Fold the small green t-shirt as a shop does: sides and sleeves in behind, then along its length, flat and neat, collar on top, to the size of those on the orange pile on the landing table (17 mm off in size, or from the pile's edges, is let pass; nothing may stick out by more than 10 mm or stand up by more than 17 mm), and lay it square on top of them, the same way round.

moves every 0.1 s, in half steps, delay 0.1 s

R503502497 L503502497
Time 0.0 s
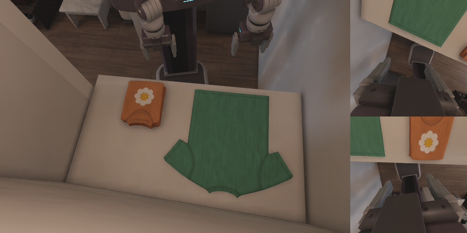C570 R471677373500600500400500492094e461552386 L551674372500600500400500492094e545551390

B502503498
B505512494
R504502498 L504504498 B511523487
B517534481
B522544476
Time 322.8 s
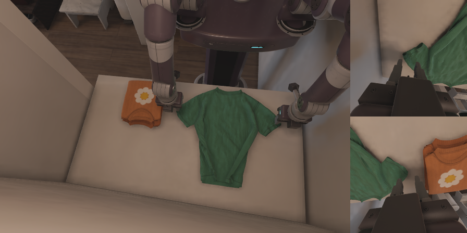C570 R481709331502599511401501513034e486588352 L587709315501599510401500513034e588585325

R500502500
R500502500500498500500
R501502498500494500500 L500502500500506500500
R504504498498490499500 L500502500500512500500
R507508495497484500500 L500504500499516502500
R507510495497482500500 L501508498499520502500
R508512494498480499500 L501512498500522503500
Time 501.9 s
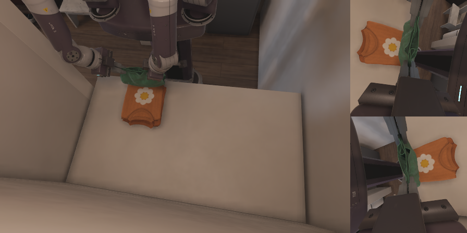C570 R432685361546586522488530405007e410571372 L459685359462586533512469594007e492572364

R501508486506500499500 L501508486506500499500
R500508484506500499500 L501508486506500499500
R500508487507500501500 L501508486506500499500
R500508487507500501500 L500508487506498499500
R500508487506500499500 L500510487506500499500
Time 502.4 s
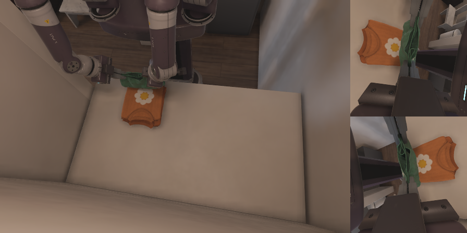C570 R432687357546585527489535407007e409574368 L459687355463585537512464593007e492575359

R500508487506500499500 L500510487506500499500
R500508487506500499500 L500510487506500499500
R500510487506500499500 L502510488506500499500
R502510488506500499500 L502510488506500499500
R502508488506500499500 L502508488506500499500
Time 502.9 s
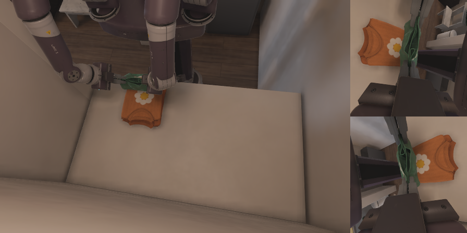C570 R431689353547583531489541409007e409579363 L458689351463583542512459591007e491579354

R502508488506500499500 L500508490506500499500
R500508490506500499500 L500508490506500499500
R500508490506500499500 L500508490504500501500
R500508490506500499500 L500510490504498501500
R501508493 L501508493506500499500
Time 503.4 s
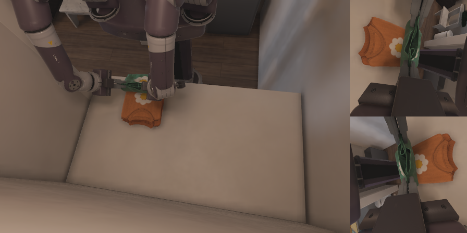C570 R431692350547581536490545411007e408583359 L458691348464581546511455588007e491584350

R501508493504502498500 L501508493506500499500
R501508493506502499500 L501508493504500501500
R502506491504500501500 L502508494504500501500
R502506494503500500500 L504506493503500500500
R502506494503500500500 L502506494503500500500
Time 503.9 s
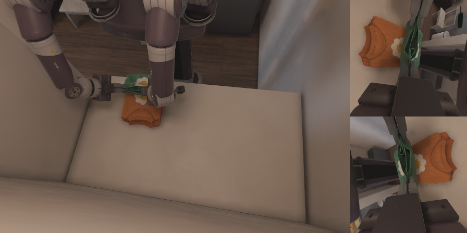C570 R431694347548579539489549414007e408587356 L457694345464579550511450586007e490588347

R501504496503500500500 L501504496503500500500
R501504496503500500500 L501504496503500500500
R501502498503500500500
hold
L503500503
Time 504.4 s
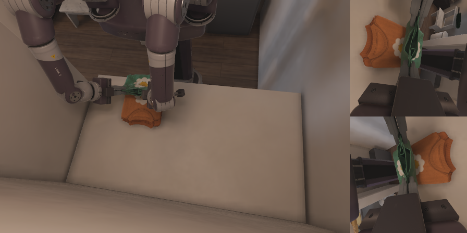C570 R430695346548577541490552415007e407589354 L457695344464578552511448585007e490590345

hold
hold
L502500501
hold
L503500500
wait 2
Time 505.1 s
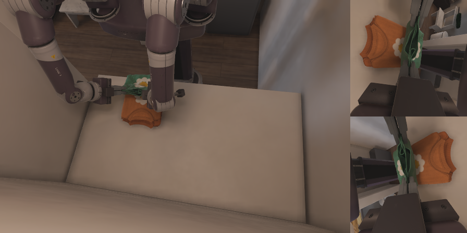C570 R431695346548577541490552415007e407590354 L457695344464578552511448585007e490590345

hold
R501502498 L503502500503498500500
R499504494502500501500 L501504498
R501506493504500501500 L501506496503500500500
R501506493506500499500 L502506494506500499500
R501508493506500499500 L502508491506500499500
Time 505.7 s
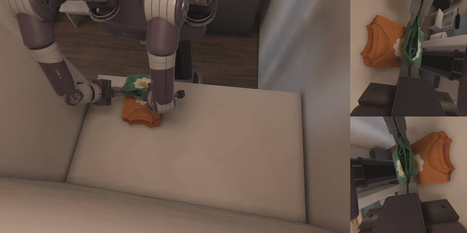C570 R430696344548577543490553416007e407592352 L457696343464577553510446584007e490593343

R502510491506500499500 L499510492506500499500
R502510491504500501500 L499510492
R500510490506500499500 L502510491506500499500
R500510490506500499500 L503512490506500499500
R500512490506500499500 L502514491507500501500
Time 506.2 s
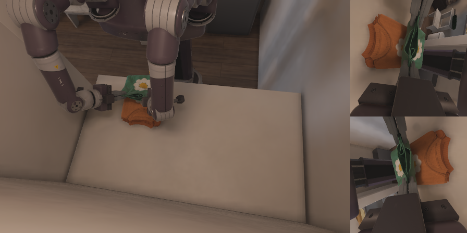C570 R430699342548574546490557419007e407596350 L457698340465574557510443581007e490597341

R500514490506500499500 L500514490507500501500
R500514490506500499500 L500512490506500499500
R500514490508500499500 L500514490506498499500
R500514490508502499500 L500514490506498499500
R500514490506502499500 L500516490507500498500
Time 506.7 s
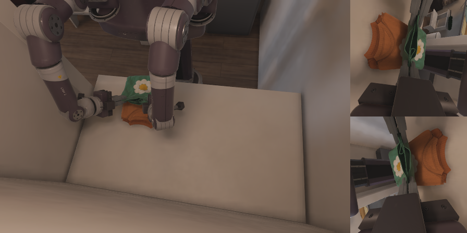C570 R429703338549571552491563423007e406605346 L456702336465571562509437577007e489605336

R500514490506500499500 L502516491507500498500
R502516491506500499500 L501516493507500501500
R502516491506500499500 L501516493507500501500
R501514493507500501500 L502514491506500499500
R501514493507500501500 L502514491506500499500
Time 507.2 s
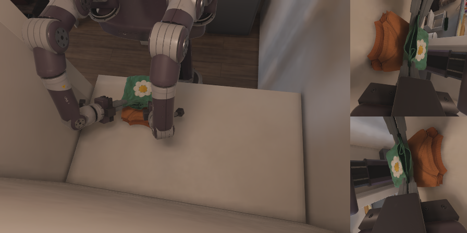C570 R429706335549568555491567426007e406611344 L456706334466567566509432573007e489612334

R501514493507500498500 L501516493506500499500
R501514493507500498500 L501516496506500499500
R501514496506500499500 L501514496506500499500
R503512497504500501500 L501512496506498499500
R501510496504500501500 L501510496506498499500
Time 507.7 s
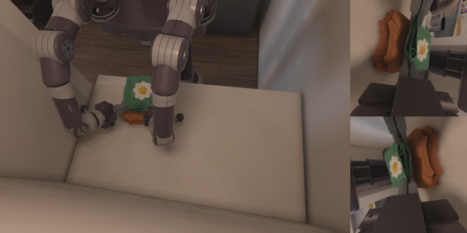C570 R429710333550563559491571431007e406620341 L456710332467564570509429569007e489620332

R501510496504502498500 L503510497504500501500
R503510497504502498500 L501510498504500501500
R501508498503500500500 L501508498503500500500
hold
hold
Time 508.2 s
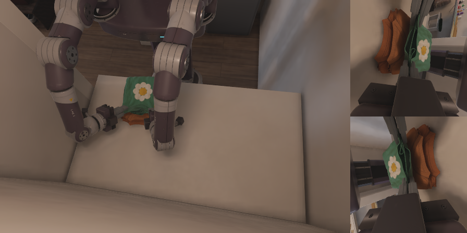C570 R429713332550561561492574433007e406625341 L456713330466561572508426566007e489626331

hold
hold
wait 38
R503500500503500500500 L502502501502500501500
R503502500 L501502498503502500500
R501504498503500500500 L503502497503502500500
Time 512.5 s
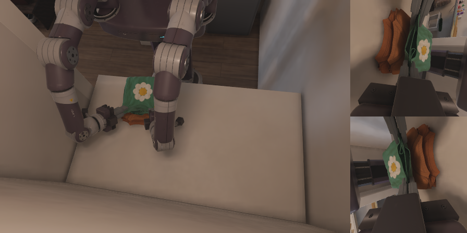C570 R429713332550561562492574434007e406626341 L456713330466560572508426566007e489626331

R501504498504500501500 L501504498503500500500
R501504498504500501500 L501504498
R501504498503500500500 L500504497503500500500
R500504497504500498500 L501506498504500501500
R500504497 L501506498
